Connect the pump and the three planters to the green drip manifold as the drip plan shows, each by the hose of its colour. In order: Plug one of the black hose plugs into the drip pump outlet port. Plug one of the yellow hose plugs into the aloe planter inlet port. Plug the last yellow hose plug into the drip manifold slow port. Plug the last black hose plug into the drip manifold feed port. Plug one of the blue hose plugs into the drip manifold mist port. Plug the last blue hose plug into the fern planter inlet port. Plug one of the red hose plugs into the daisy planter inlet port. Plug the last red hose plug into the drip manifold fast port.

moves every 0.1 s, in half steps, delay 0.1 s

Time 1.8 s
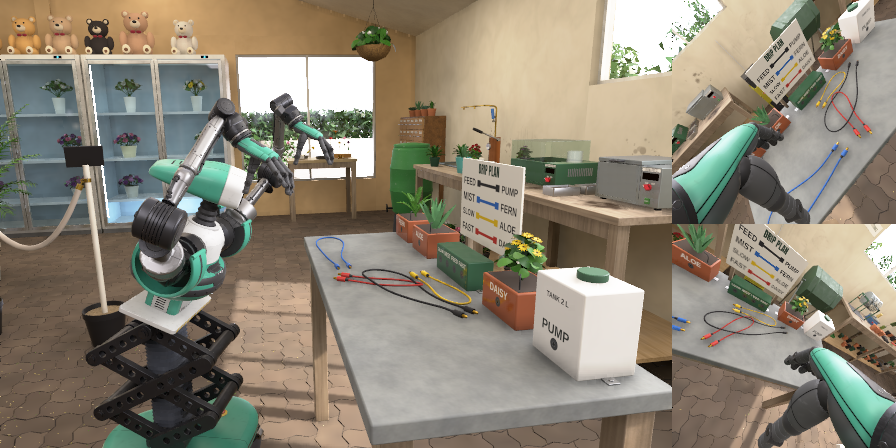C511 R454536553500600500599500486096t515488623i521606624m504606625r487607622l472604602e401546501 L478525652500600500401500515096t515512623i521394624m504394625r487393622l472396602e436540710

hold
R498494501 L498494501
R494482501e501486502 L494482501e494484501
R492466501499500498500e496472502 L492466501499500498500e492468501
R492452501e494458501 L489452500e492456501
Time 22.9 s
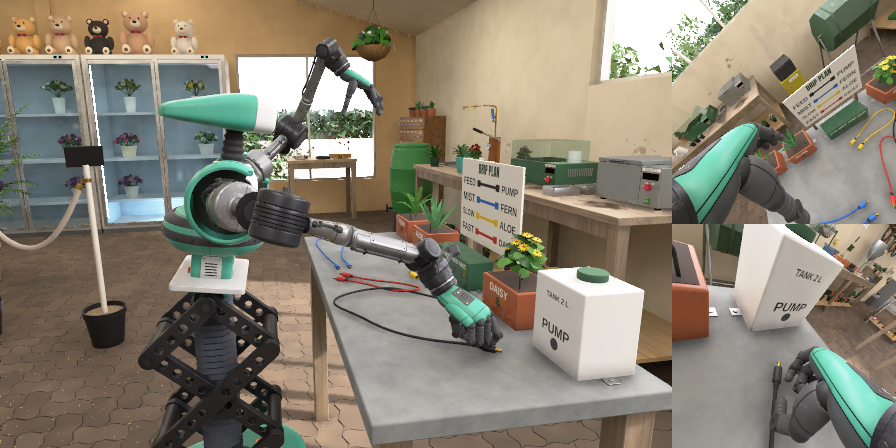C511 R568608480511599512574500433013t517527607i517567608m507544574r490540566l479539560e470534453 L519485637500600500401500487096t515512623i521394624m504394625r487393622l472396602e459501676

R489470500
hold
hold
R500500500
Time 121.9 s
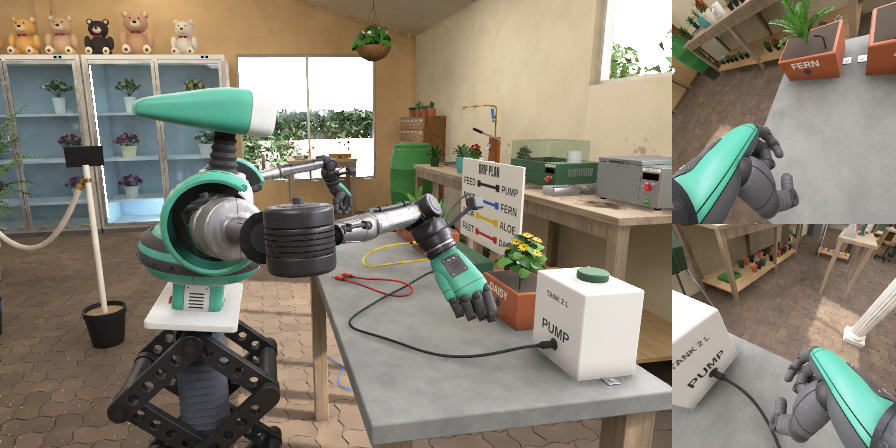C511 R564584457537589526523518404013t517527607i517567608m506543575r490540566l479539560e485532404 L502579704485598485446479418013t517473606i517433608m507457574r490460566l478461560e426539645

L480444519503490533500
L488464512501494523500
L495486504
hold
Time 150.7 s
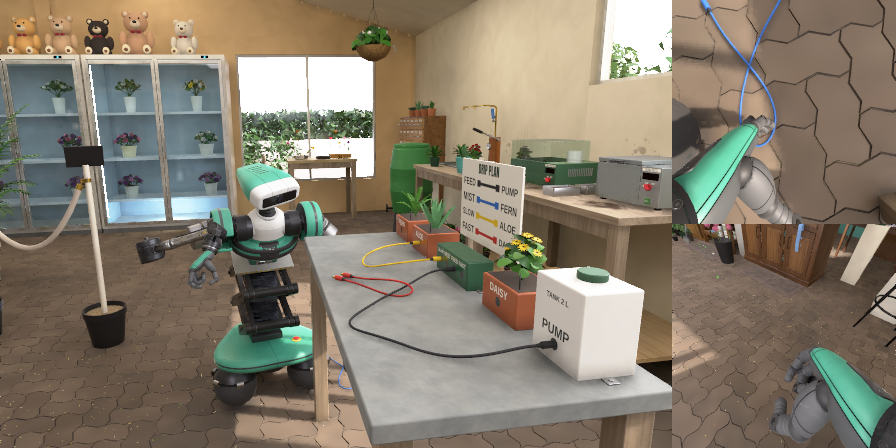C511 R379638656533589469412518457013t517527607i517567608m506543575r490540566l479539560e309615709 L522795788547569445523431432096t515536606i521370607m504370608r488369605l469375583e516663792

L482506484507534501500e494506496
L480506485507536501500e493506494
L478506483508536503500e493504494
L476508484506536504500e494506496
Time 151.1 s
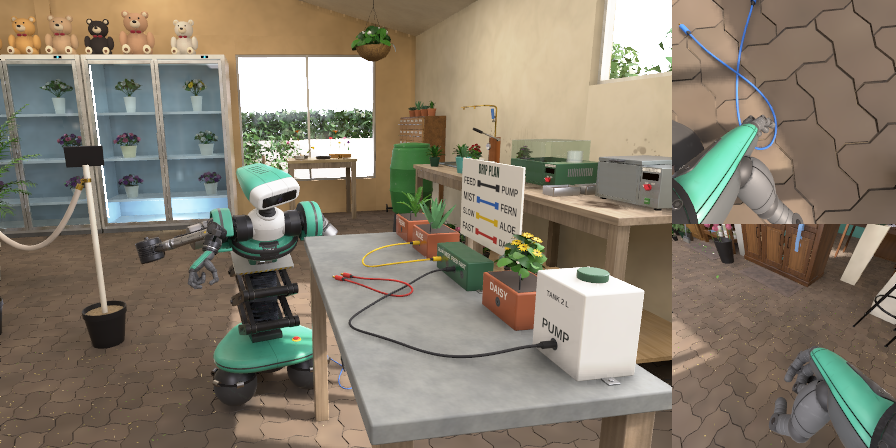C511 R379638656533589469412518457013t517527607i517567608m506543575r490540566l479539560e309615709 L518797785533573439507434425096t515536606i521370607m504370608r488369605l469375583e514664791

L473508488506534504500e493506494
L473508488506534504500e493506494
L472506486505536502500e492504497
L472506490505534502500e494506501
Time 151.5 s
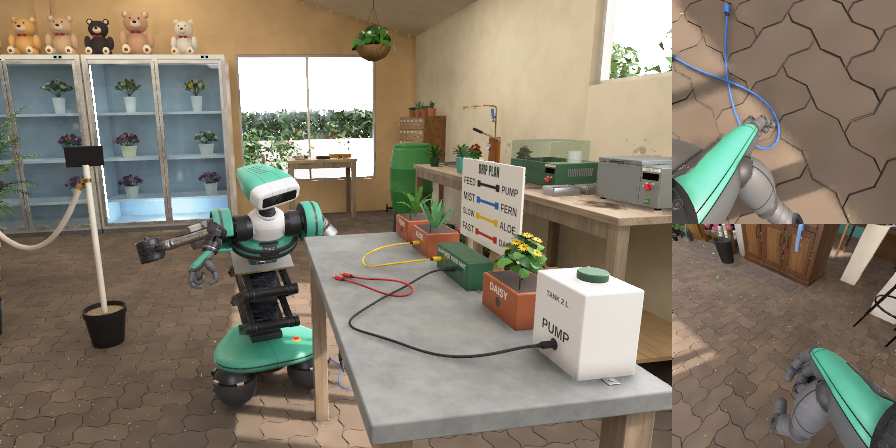C511 R379638656533589469412518457013t517527607i517567608m506543575r490540566l479539560e309615709 L512799782515576436489437423096t515536606i521370607m504370608r488369605l469375583e513665790

L482502493504520500500e496502502
Le498500501
L500500500
hold
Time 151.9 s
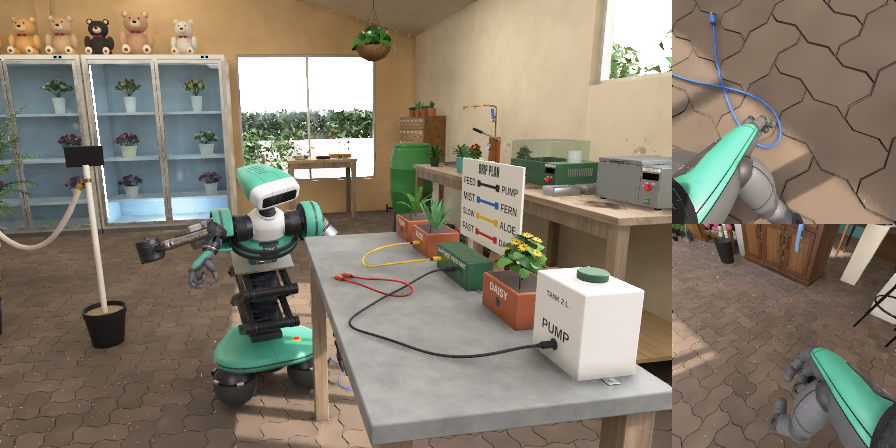C511 R379638656533589469412518457013t517527607i517567608m506543575r490540566l479539560e309615709 L509799782509577437482439423096t515536606i521370607m504370608r488369605l469375583e512665791

hold
B500501500
B499508500
B497519500
B495526500
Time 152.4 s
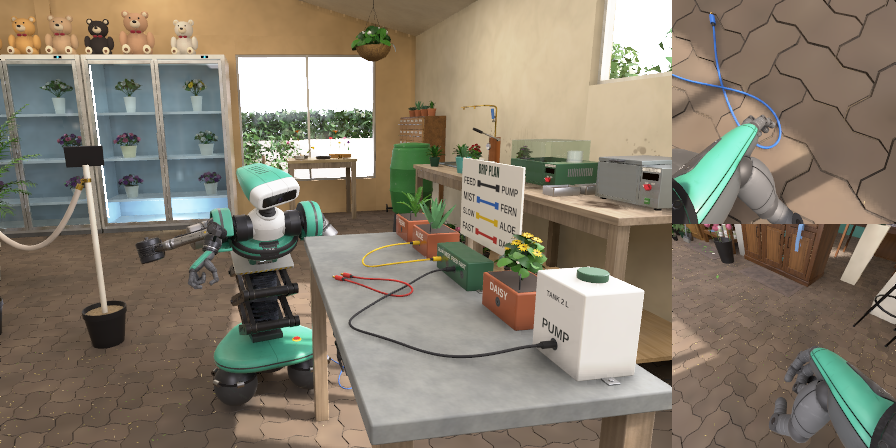C511 R381639658533589469412518457013t517527607i517567608m506543575r490540566l479539560e312615711 L512799783510577437482439423096t515536606i521370607m504370608r488369605l469375583e515666792

B496522500
hold
L500496500500502500500
hold
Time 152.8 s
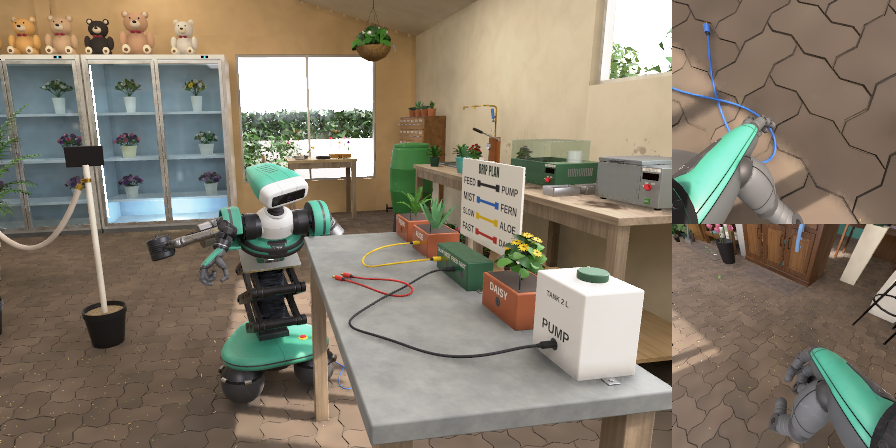C511 R387638661533589469412517457013t517527607i517567608m506543575r490540566l479539560e316615714 L517799786509577437483439423096t515536606i521370607m504370608r488369605l469375583e520666795

L500498500500500500500
hold
L500500500
hold
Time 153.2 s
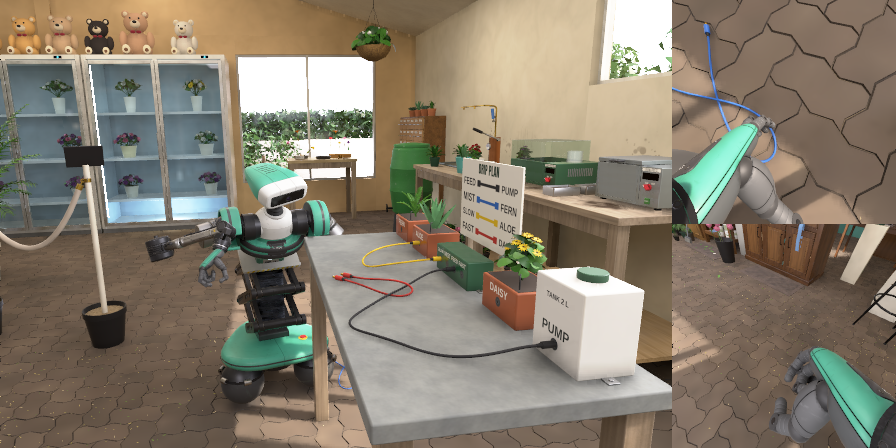C511 R387638661533589469412518457013t517527607i517567608m506543575r490540566l479539560e317615714 L517799786509577437482439423096t515536606i521370607m504370608r488369605l469375583e520665795

hold
hold
L494508501496496506500
L487518499492490512500
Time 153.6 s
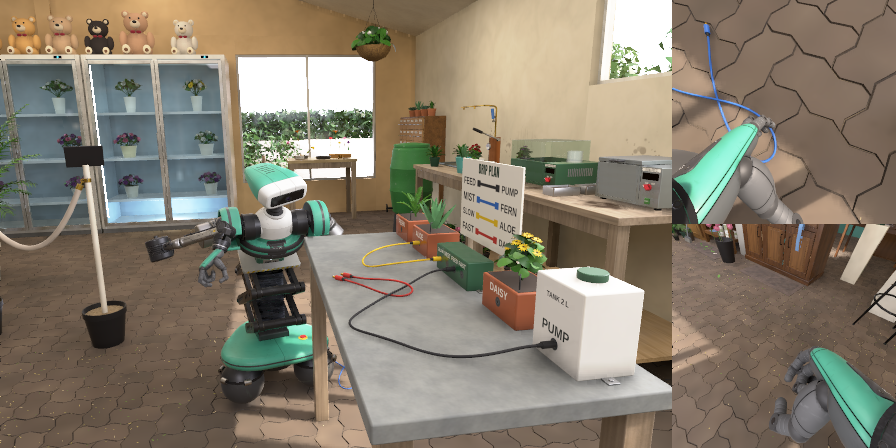C511 R386639661533589469412518457013t517527607i517567608m506543575r490540566l479539560e316615714 L517800786508576436484438424096t515536606i521370607m504370608r488369605l469375583e520666796

L483522501491488515500
L483522501492488517500
L483520501492488517500
L486518502493490514500
